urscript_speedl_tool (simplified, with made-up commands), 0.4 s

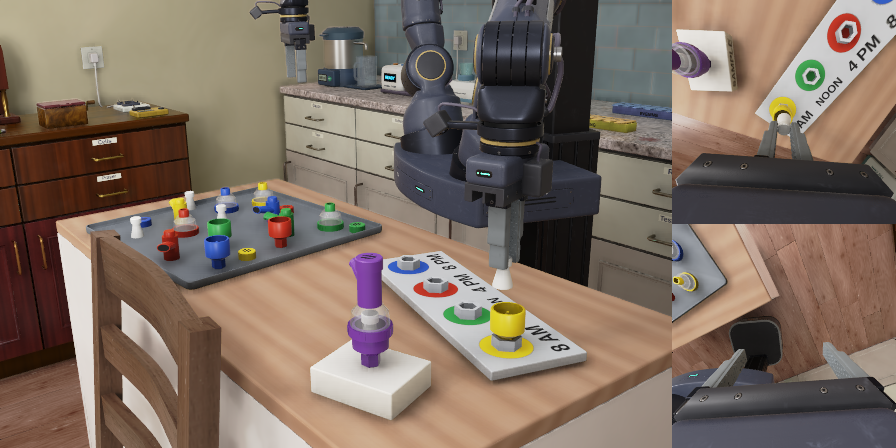R -99 184 1757, 0 100 0, -25 0 97, 110. L 184 292 790, 0 100 1, 63 0 78, 18. Base. Camera 421, -1 30 95, 100 3 0

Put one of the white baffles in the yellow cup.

right: speedl(in_tool([0.001, 0.000, 0.000, 0.00, 0.00, 0.00]), a=5)
right: rq_move(0)
left: speedl(in_tool([-0.025, -0.004, 0.036, 0.00, 0.00, 0.00]), a=5)
left: rq_move(220)
set_base([0.000, 0.000, 0.000])
